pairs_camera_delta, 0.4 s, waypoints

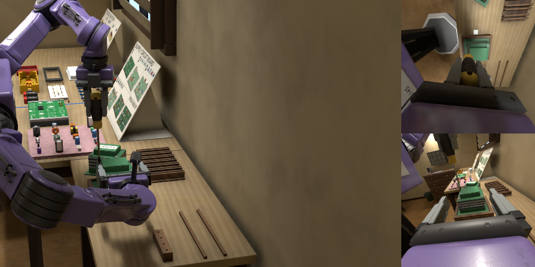R -205 93 1665, -27 -34 90, 96 -8 26, 94. L -280 -60 1741, -2 94 35, 100 0 5, 32. Base. Camera 1591, 2 -94 -35

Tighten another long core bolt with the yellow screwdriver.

L: position x=+2 y=-1 z=+1 rotation rx=+1.0 ry=-56.3 rz=-20.8 grip=-32 | base forward=+0 left=+0 turn_left=+0.0
